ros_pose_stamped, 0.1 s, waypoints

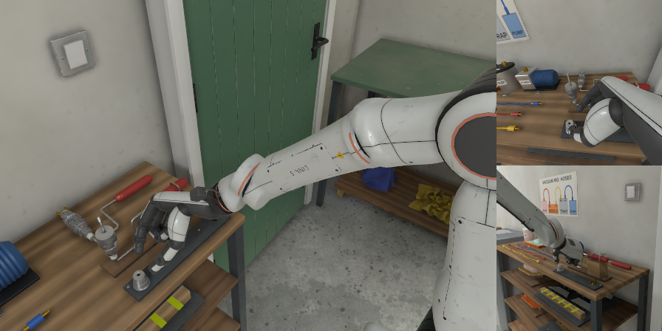R 627 26 74, 23 63 -74, 94 -34 0, 22, tips 21 36 177, 22 96 178, 8 62 105, -14 57 93, -30 56 84. Camera 204 350 696, 38 -69 -62, -88 -47 -2
pose: {position: {x: 0.6275, y: 0.0257, z: 0.0745}, orientation: {x: -0.762, y: -0.538, z: -0.294, w: 0.207}}
gripper: {position: 0.0218}
thumb: {thumb_x: 0.0214, thumb_y: 0.0359, thumb_z: 0.1766}
index: {index_x: 0.0219, index_y: 0.0965, index_z: 0.1779}
middle: {middle_x: 0.0085, middle_y: 0.0616, middle_z: 0.1051}
ring: {ring_x: -0.0138, ring_y: 0.0569, ring_z: 0.0934}
little: {little_x: -0.0300, little_y: 0.0557, little_z: 0.0844}

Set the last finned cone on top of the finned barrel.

pose: {position: {x: 0.6245, y: 0.0331, z: 0.0579}, orientation: {x: -0.765, y: -0.536, z: -0.293, w: 0.205}}
gripper: {position: 0.0210}
thumb: {thumb_x: 0.0215, thumb_y: 0.0356, thumb_z: 0.1766}
index: {index_x: 0.0216, index_y: 0.0968, index_z: 0.1779}
middle: {middle_x: 0.0092, middle_y: 0.0619, middle_z: 0.1045}
ring: {ring_x: -0.0139, ring_y: 0.0570, ring_z: 0.0936}
little: {little_x: -0.0299, little_y: 0.0556, little_z: 0.0846}
